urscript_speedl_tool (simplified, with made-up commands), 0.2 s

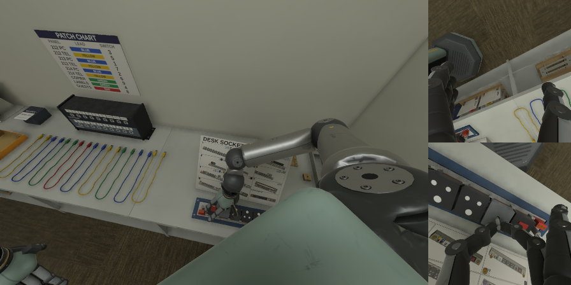R 50 751 252, -7 100 -6, -92 -9 -37, 1, tips 0 -12 144, 23 84 143, 0 7 147, -23 81 144. L -504 628 32, 1 100 0, -71 1 70, 126, tips 0 76 145, 23 -74 147, 0 -74 147, -23 -74 147. Base. Head -30 50. Camera 838, 0 77 64, 100 0 0

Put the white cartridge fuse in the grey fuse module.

right: speedl(in_tool([-0.003, 0.004, 0.018, -0.09, 0.13, 0.01]), a=5)
right: rq_move(255)
right: set_thumb([0.000, 0.000, 0.000])
right: set_index([0.000, 0.000, 0.000])
right: set_middle([0.000, 0.000, 0.000])
right: set_ring([0.000, 0.000, 0.000])
left: speedl(in_tool([0.000, 0.000, 0.000, 0.00, 0.00, 0.00]), a=5)
left: rq_move(0)
left: set_thumb([0.000, 0.000, 0.000])
left: set_index([0.000, 0.000, 0.000])
left: set_middle([0.000, 0.000, 0.000])
left: set_ring([0.000, 0.000, 0.000])
set_base([0.000, 0.000, 0.00])
set_head([0.00, 0.00])
